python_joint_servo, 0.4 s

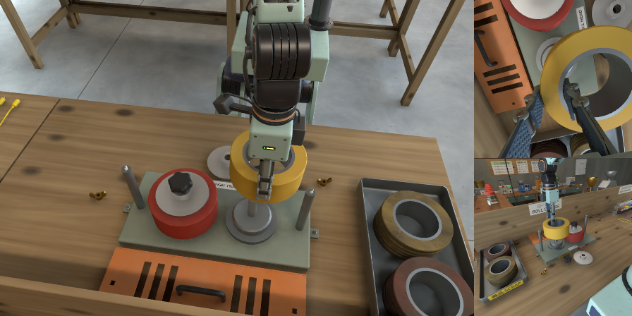R joints 11 28 20 96 -11 58 -78, 539 31 208, 1 0 -100, -100 0 -1, 31. Torso joints 388. Base. Camera 909 30 729, -63 -9 -77, -15 99 1
arm.servo_j([0.196, 0.491, 0.341, 1.670, -0.185, 1.005, -1.369])
arm.gripper.move(0.031)
torso.move(0.388)
base.move(0.000, 0.000, 0.000)

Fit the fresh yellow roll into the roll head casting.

arm.servo_j([0.200, 0.603, 0.323, 1.495, -0.204, 1.073, -1.405])
arm.gripper.move(0.019)
